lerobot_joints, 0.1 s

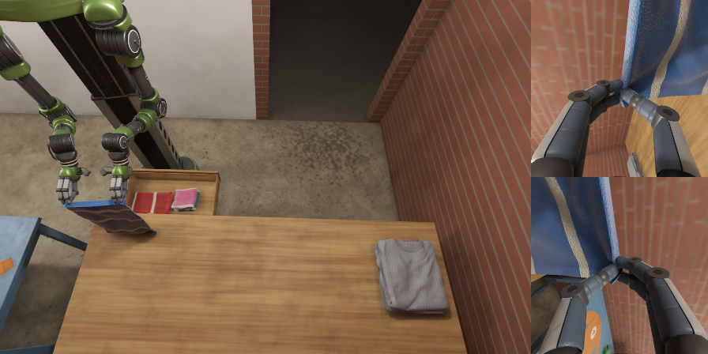R joints -27 -7 129 -19 -91 28, 549 -110 1222, 96 -12 -25, 25 -3 97, 0, tips 0 -9 144, 12 3 147, -12 1 145. L joints -18 -6 127 -6 -87 9, 576 99 1222, 96 -12 -25, -25 3 -97, 0, tips 0 10 144, 12 -3 146, -12 -5 145. Torso joints 835. Base. Camera 1107 620 2293, -45 7 -89, 15 99 0
{"right_j1.pos": -26.5, "right_j2.pos": -7.1, "right_j3.pos": 128.6, "right_j4.pos": -18.6, "right_j5.pos": -90.8, "right_j6.pos": 28.2, "right_grip.pos": 0, "right_thumb_x.pos": 0.0, "right_thumb_y.pos": -9.4, "right_thumb_z.pos": 144.4, "right_index_x.pos": 11.5, "right_index_y.pos": 2.9, "right_index_z.pos": 146.7, "right_middle_x.pos": -11.5, "right_middle_y.pos": 1.4, "right_middle_z.pos": 144.7, "left_j1.pos": -18.0, "left_j2.pos": -5.6, "left_j3.pos": 127.1, "left_j4.pos": -6.3, "left_j5.pos": -86.7, "left_j6.pos": 9.0, "left_grip.pos": 0, "left_thumb_x.pos": 0.0, "left_thumb_y.pos": 9.7, "left_thumb_z.pos": 143.5, "left_index_x.pos": 11.5, "left_index_y.pos": -3.3, "left_index_z.pos": 145.9, "left_middle_x.pos": -11.5, "left_middle_y.pos": -5.1, "left_middle_z.pos": 144.7, "t1.pos": 835.2, "forward.pos": 0.0, "left.pos": 0.0, "turn_left.pos": 0.0}

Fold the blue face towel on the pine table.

{"right_j1.pos": -23.4, "right_j2.pos": -3.8, "right_j3.pos": 123.7, "right_j4.pos": -15.3, "right_j5.pos": -91.7, "right_j6.pos": 26.3, "right_grip.pos": 0, "right_thumb_x.pos": 0.0, "right_thumb_y.pos": 16.3, "right_thumb_z.pos": 129.1, "right_index_x.pos": 11.5, "right_index_y.pos": -17.9, "right_index_z.pos": 134.7, "right_middle_x.pos": -11.5, "right_middle_y.pos": -17.7, "right_middle_z.pos": 134.6, "left_j1.pos": -16.9, "left_j2.pos": -1.6, "left_j3.pos": 121.5, "left_j4.pos": -5.2, "left_j5.pos": -88.6, "left_j6.pos": 8.2, "left_grip.pos": 0, "left_thumb_x.pos": 0.0, "left_thumb_y.pos": -12.9, "left_thumb_z.pos": 130.4, "left_index_x.pos": 11.5, "left_index_y.pos": 16.7, "left_index_z.pos": 134.9, "left_middle_x.pos": -11.5, "left_middle_y.pos": 11.3, "left_middle_z.pos": 136.1, "t1.pos": 835.2, "forward.pos": -0.1, "left.pos": 0.0, "turn_left.pos": 0.0}
